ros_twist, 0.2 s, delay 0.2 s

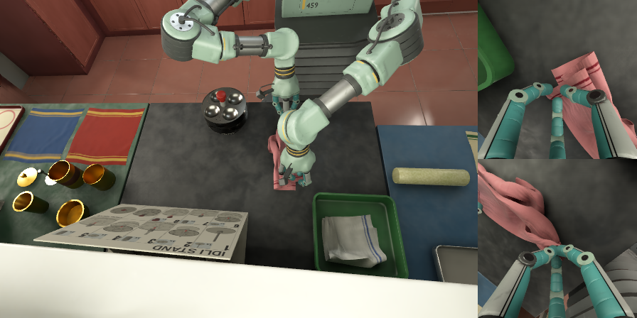R 373 -113 37, 30 7 -95, -95 -3 -30, 0, tips 0 -6 148, 5 2 147, -9 4 148. L 596 -75 16, 13 9 -99, 8 -99 -7, 15, tips 0 14 146, 15 -9 147, -14 -8 147. Base. Camera 894 -147 751, -43 -14 -89, -9 99 -12

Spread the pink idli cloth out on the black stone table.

right_twist: {linear: {x: 0.000, y: 0.000, z: 0.000}, angular: {x: 0.00, y: 0.00, z: 0.00}}
right_gripper: {position: 0.029}
right_thumb: {thumb_x: 0.000, thumb_y: 0.000, thumb_z: 0.000}
right_index: {index_x: 0.000, index_y: 0.000, index_z: 0.000}
right_middle: {middle_x: 0.000, middle_y: 0.000, middle_z: 0.000}
left_twist: {linear: {x: -0.008, y: -0.006, z: -0.001}, angular: {x: 0.00, y: 0.00, z: 0.00}}
left_gripper: {position: 0.001}
left_thumb: {thumb_x: 0.000, thumb_y: -0.019, thumb_z: -0.004}
left_index: {index_x: -0.016, index_y: 0.004, index_z: 0.000}
left_middle: {middle_x: 0.011, middle_y: 0.005, middle_z: 0.001}
cmd_vel: {linear: {x: 0.000, y: 0.000}, angular: {z: 0.00}}
